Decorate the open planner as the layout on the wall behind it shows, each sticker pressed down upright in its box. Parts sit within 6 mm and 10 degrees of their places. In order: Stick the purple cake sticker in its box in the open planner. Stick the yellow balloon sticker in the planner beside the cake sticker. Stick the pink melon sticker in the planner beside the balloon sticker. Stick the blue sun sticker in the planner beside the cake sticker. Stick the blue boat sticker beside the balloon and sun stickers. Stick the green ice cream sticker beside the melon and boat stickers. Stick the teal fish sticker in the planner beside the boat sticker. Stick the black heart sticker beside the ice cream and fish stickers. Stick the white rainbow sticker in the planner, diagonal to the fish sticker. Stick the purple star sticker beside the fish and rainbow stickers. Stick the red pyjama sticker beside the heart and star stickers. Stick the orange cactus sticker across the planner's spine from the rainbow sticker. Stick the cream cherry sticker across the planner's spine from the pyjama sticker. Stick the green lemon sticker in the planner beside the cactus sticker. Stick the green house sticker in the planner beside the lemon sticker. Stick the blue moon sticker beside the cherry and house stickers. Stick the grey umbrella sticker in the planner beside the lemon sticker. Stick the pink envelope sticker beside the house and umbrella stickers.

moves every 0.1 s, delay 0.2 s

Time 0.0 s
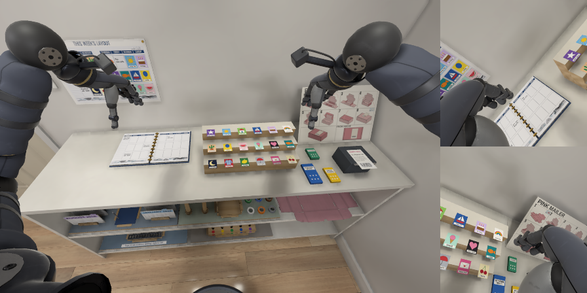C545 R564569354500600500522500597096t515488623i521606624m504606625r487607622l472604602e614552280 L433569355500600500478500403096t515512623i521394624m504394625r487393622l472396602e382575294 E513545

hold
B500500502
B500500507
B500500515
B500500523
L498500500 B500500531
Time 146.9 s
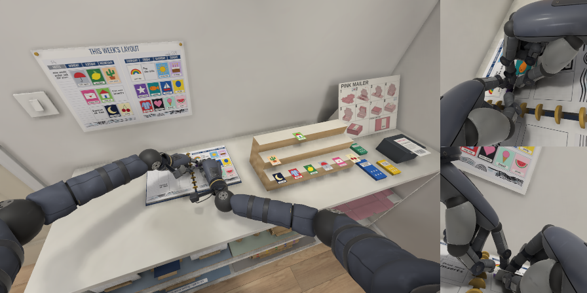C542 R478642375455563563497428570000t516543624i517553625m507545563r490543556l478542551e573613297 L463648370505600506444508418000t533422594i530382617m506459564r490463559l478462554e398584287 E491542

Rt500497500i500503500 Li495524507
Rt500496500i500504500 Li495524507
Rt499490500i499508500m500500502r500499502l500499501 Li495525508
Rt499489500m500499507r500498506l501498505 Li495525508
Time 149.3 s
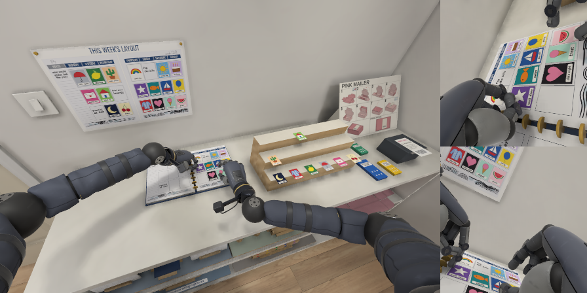C542 R503630359462567563491429570010t515529624i515564626m506544574r490540566l479539560e601604289 L466643368502600503444504417000t533423595i524416626m506459564r490463559l478462554e399581288 E491542

R552492490500500496500 L497514498i501491498
R553493491499501496500 L501506500i501492498
R553495492499501496500 L506497501i501491497
R553495492500500496500 L508493498i501491496
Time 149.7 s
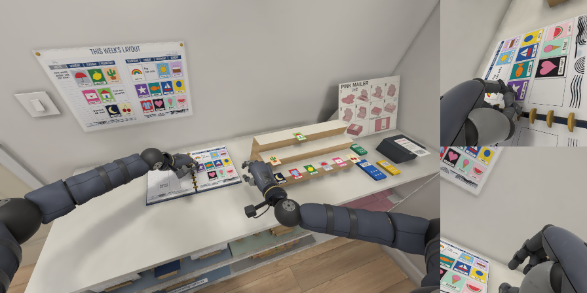C542 R526625354466569564487430570010t515529624i515564626m506544574r490540566l479539560e620590280 L465646367504600505444506417000t533422594i528397623m506459564r490463559l478462554e397583287 E491542

R553495490500500496500 L507494491i501494497
R553496489500501496500 L501503488i500501500
R553498491500501495500 L495513491
R551501495500500495500 L494514497i500503502
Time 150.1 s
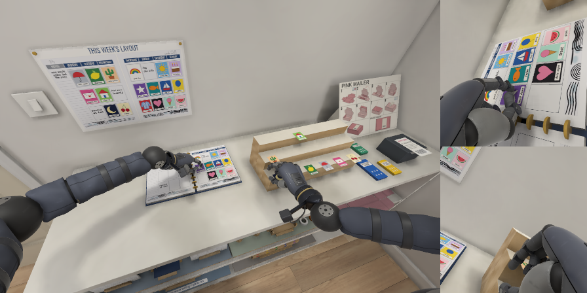C542 R549623349471572564484431570010t515529624i515564626m506544574r490540566l479539560e632572266 L467644364502600503444504417000t533422594i529387620m506459564r490463559l478462554e397582286 E491542

R547504497500500495500 L496508500i500502501
R535508499500501496500 L500501501
R521509503499501497500 L505493502i498505502
R509507504 L505489503i498505502e502490506
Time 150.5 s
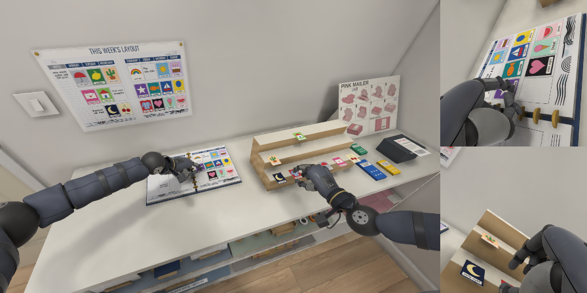C542 R572623347477573564479432570010t515529624i515564626m506544574r490540566l479539560e636556258 L466647363503600504444505417000t533422594i530386620m506459564r490463559l478462554e396584285 E491542

R503502502500500499500 L501487501e499490504
L499491499
R499500499 L499496499i500499500
hold
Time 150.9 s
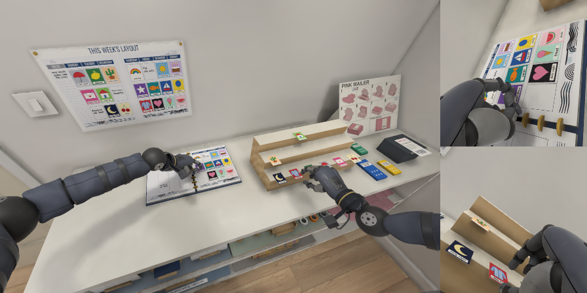C542 R577626347479574564478433571010t515529624i515564626m506544574r490540566l479539560e636554257 L467643363502600503444503417000t533422594i528391622m506459564r490463559l478462554e396581286 E491542

hold
R498509506501501500500 L500498500
R496516511503502501500 L499495498
R495515513504502501500 L496493497
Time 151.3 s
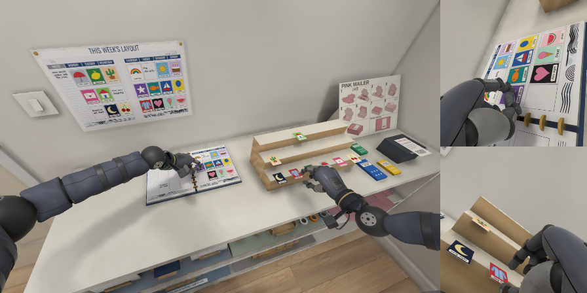C542 R577626347479574564478433571010t515529624i515564626m506544574r490540566l479539560e637554257 L467642363502600503444503417000t533422594i528390621m506459564r490463559l478462554e396581286 E491542

R496509512503501501500t500503500i501495500 L493493495
R497504509502500500500t500504500 L490494492
R499502504i501494500 L489495490
Rt500504500i500494500 L489497490
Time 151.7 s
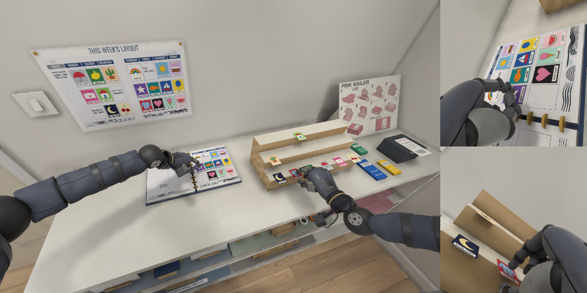C542 R576631352480571567480430568009t515529624i515564626m506544574r490540566l479539560e635564261 L466640361502600503444503417000t533422594i528390621m506459564r490463559l478462554e394580285 E491542

R500500498t500504500i500495500 L490499491
Rt500504500i500500499 L492501494500499500500
R501500498t500504500 L495501496
R501499497t500504500 L497500498
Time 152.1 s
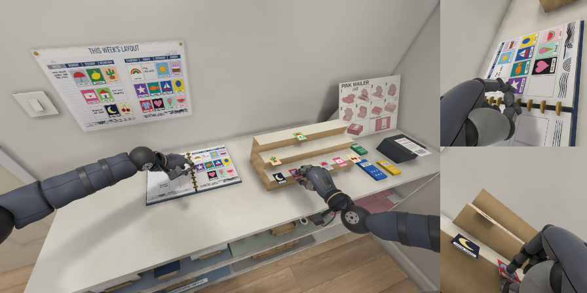C542 R575631353480571568480429568001t515535624i516558626m506544574r490540566l479539560e635565261 L461638358502600503444503417000t533422594i528390621m506459564r490463559l478462554e389579281 E491542

R501498497t500504500
R501497499t500504500i500502500
R500497500
Rt500503498i500496499m500500499l500500499
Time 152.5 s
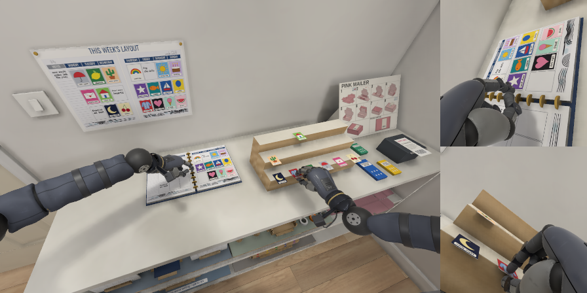C542 R576631352480571568480429568000t516539624i516558625m506544575r490540566l479539560e635564261 L460638356502600503445504417000t533422594i528390621m506459564r490463559l478462554e388579280 E491542

Rt500502500i500499501m500499500l500500499
Ri500498501m500499500l501500500
Rt499501501i500497501l500500501
R500499500i500495500
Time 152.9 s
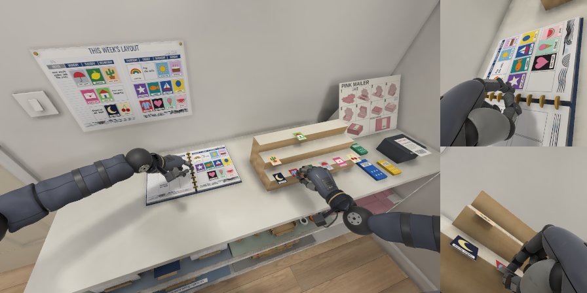C542 R576630352480571568480429568000t516542624i516557625m506544574r490540566l479539559e635563261 L460638356502600503445503417000t533422594i528390621m506459564r490463559l478462554e388579280 E491542

R500496500t499499500m500501500
R500490499t501505498i501495498m500501499l500500499
R501482498t501510496i501492496m500500497r500500498l501500497
R500477497t502513495i502490496r500500497
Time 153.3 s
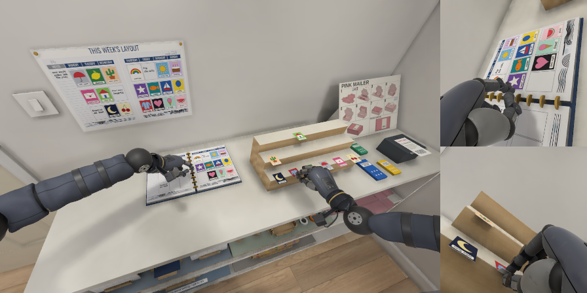C542 R576630352480571568480429568000t515542625i516555626m506543574r490540566l478539560e635563260 L460638356502600503445503417000t533422594i528390621m506459564r490463559l478462554e388579280 E491542

R493479495500500501500m500500497r500500497l501501497
R484485494500501502500i502489496m500500497r500500497l501500497
R470491495501502502500t501510496m500500497r500500497l501500498
R458495496501502502500m500500497r500500497l500500498
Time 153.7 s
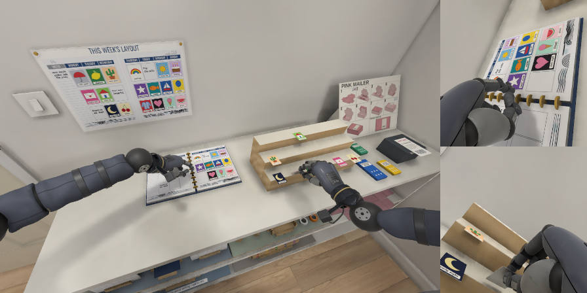C542 R575621351480571568480429568000t516544624i516555626m506543571r490540563l479539557e636557258 L460638357502600503445503417000t533422594i528390621m506459564r490463559l478462554e388579280 E491542

R451499498501501502500m500500497r500500497l500500498e490536520
R449501500501501501500m500500497l500500498e485540526
R447503501501502501500
R448505502501502502500m500500497r500501498l500501498
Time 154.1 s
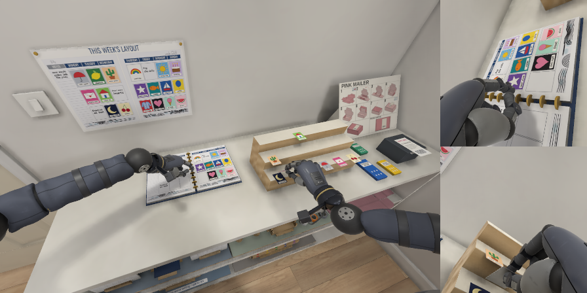C542 R559619349479569569484428567000t516544624i516554625m506544567r490540560l479539554e634566263 L460638357502600503445503417000t533422594i528390621m506459564r490463559l478462554e388579280 E491542

R448505504
R449506505501501501500e465542529
R449507507501502502500m500501499r499501499l500501499
R449508508
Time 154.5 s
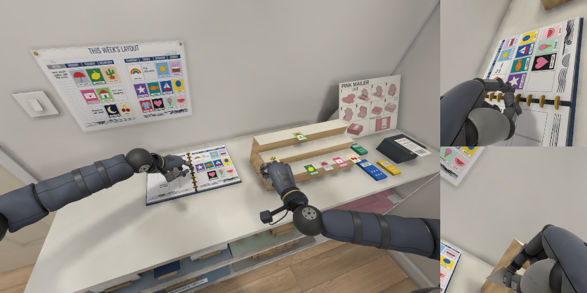C542 R536621350479568570487427567000t516544624i516554625m506544564r490540557l479540552e624586275 L460638356502600503445503417000t533422594i528390621m506459564r490463559l478462554e388579280 E491542

R450508509500502502500
R450508509501502502500m500501499r500502499l500501500e453529521
R450510510e451524519
R451512512501501502500e451521516
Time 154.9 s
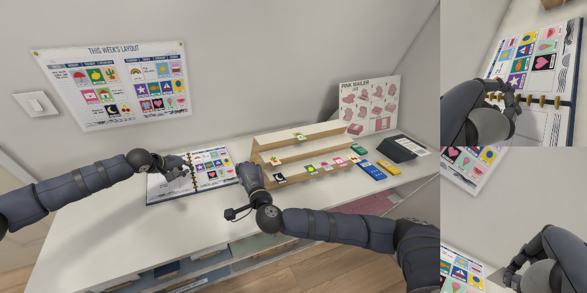C542 R514624354480567571491426567000t516544624i516554625m506545563r490541556l478541551e605603286 L460639356502600503445503417000t533422594i528390621m506459564r490463559l478462554e388579280 E491542

R453514513501502502500
R456515512501502502500
R466517509
R478518506500501502500
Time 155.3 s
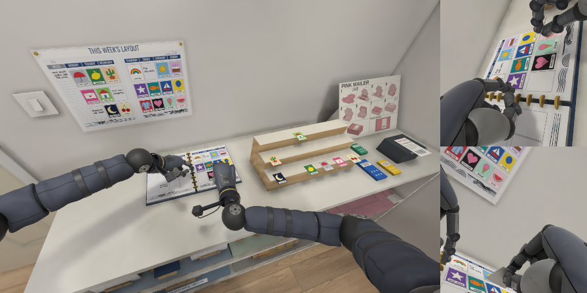C542 R493629359480565573494425566000t516544624i516554625m506546562r490543556l478542551e584612293 L460639356502600503445503417000t533422594i528390621m506459564r490463559l478462554e388579280 E491542

R490517503e487504500
R498515500
R502512498
R502511496
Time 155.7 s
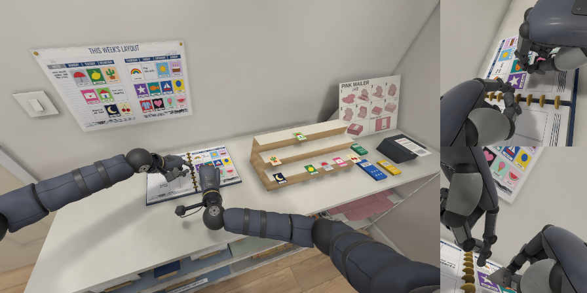C542 R482636362480565574497425566000t516544624i516554625m506546562r490543556l478542551e572617293 L460638356502600503445503417000t533422594i528390621m506459564r490463559l478462554e388579280 E491542

R501509497
R501507498
hold
R500501499
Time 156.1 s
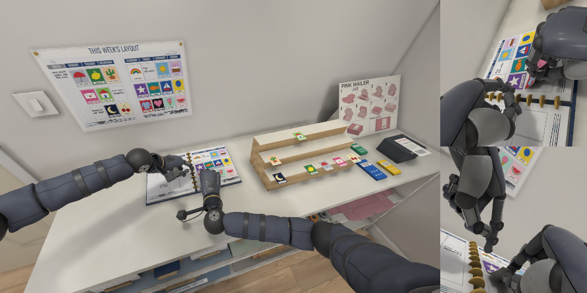C542 R483641361480565574497424565000t516544624i516554625m506546562r490543556l478542551e572618292 L460638357502600503445503417000t533422594i528390621m506459564r490463559l478462554e388579280 E491542

hold
hold
L507502500
R501500499 L514504500
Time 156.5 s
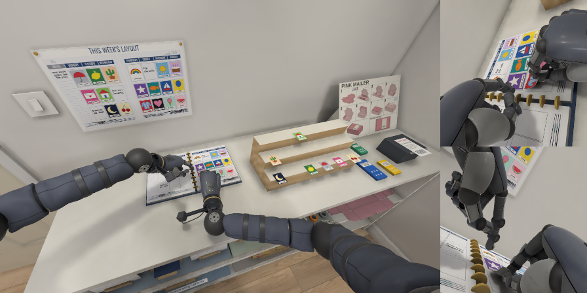C542 R483642360480565574497424565000t516544624i516554625m506546562r490543556l478542551e572618291 L460638356502600503445503417000t533422594i528390621m506459564r490463559l478462554e388579280 E491542

L518507500
L519510500
L516512500
L511512499
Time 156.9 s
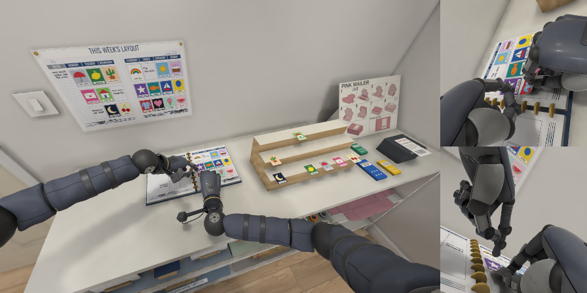C542 R483642360480565574497424566000t516544624i516554625m506546562r490543556l478542551e572618291 L465640357502600503445503417000t533422594i528390621m506459564r490463559l478462554e391580282 E491542

Rt502511496i501490496 L503513498
L498515496
L492516494
L489518493e495503494
